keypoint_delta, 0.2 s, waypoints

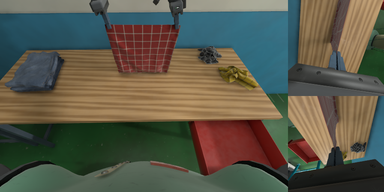R 172 312 667, 27 96 1, -2 -1 100, 2. L -183 311 666, 17 98 0, 1 0 -100, 2. Base. Head 0 54. Camera 1494, 0 82 57, 100 0 0

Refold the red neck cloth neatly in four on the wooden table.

R499511473501500502501500493 L499511473501501503501501494 E500499
